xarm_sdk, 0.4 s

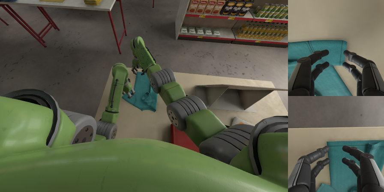R 612 107 40, 0 0 -100, 0 -100 0, 32, tips 19 -24 147, 18 24 147, -18 24 146, -18 -25 146. L 401 168 40, 0 0 -100, 49 87 0, 37, tips 18 26 146, 18 -26 146, -18 -26 146, -18 26 146. Base. Camera 94 8 691, 42 5 -91, 11 -99 0
right.set_servo_cartesian([612.3, 107.3, 40.3, 179.9, 0.2, 0.0])
right.set_gripper_position(218)
right.move_thumb(18.5, -23.9, 146.8)
right.move_index(18.4, 24.4, 146.5)
right.move_middle(-18.4, 23.9, 146.3)
right.move_ring(-18.4, -24.5, 146.3)
left.set_servo_cartesian([401.3, 168.1, 40.3, -179.8, -0.1, 150.4])
left.set_gripper_position(248)
left.move_thumb(18.2, 26.5, 146.3)
left.move_index(18.4, -26.3, 146.1)
left.move_middle(-18.4, -26.3, 146.4)
left.move_ring(-18.4, 26.3, 146.3)
base.move(0.0, 0.0, 0.0)

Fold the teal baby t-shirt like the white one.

right.set_servo_cartesian([611.8, 108.1, 39.1, 180.0, 0.1, 0.0])
right.set_gripper_position(221)
right.move_thumb(18.5, -23.8, 146.8)
right.move_index(18.4, 24.6, 146.6)
right.move_middle(-18.4, 24.6, 146.0)
right.move_ring(-18.4, -24.7, 146.1)
left.set_servo_cartesian([400.9, 167.2, 38.6, -179.8, 0.0, 148.1])
left.move_thumb(18.2, 26.3, 146.3)
left.move_index(18.4, -26.1, 146.1)
left.move_middle(-18.4, -26.7, 146.1)
left.move_ring(-18.4, 26.2, 146.3)
base.move(0.1, 0.1, 0.0)
